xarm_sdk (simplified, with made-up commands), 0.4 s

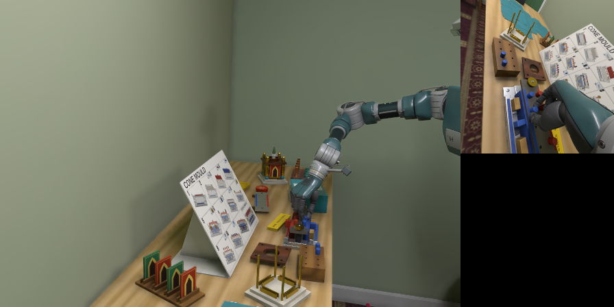R 565 -25 82, 0 0 -100, 82 58 0, 3, tips 15 34 124, 16 60 125, 6 44 73, -10 40 65, -21 39 58. Base. Camera 878 1292 617, -4 -97 -24, -100 3 3
arm.set_servo_cartesian([565.2, -24.6, 81.5, 180.0, -0.2, 125.2])
arm.set_gripper_position(23)
arm.move_thumb(15.2, 34.0, 123.8)
arm.move_index(15.6, 59.6, 125.1)
arm.move_middle(6.4, 43.7, 73.3)
arm.move_ring(-10.0, 40.3, 64.7)
arm.move_little(-21.3, 39.5, 58.4)
base.move(0.0, 0.0, 0.0)

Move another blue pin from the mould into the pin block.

arm.set_servo_cartesian([565.8, -19.0, 114.6, 180.0, -0.2, 125.2])
arm.set_gripper_position(0)
arm.move_thumb(16.1, 39.1, 122.2)
arm.move_index(16.7, 53.7, 123.4)
arm.move_middle(6.4, 43.8, 69.2)
arm.move_ring(-10.0, 40.2, 60.3)
arm.move_little(-20.5, 40.5, 54.9)
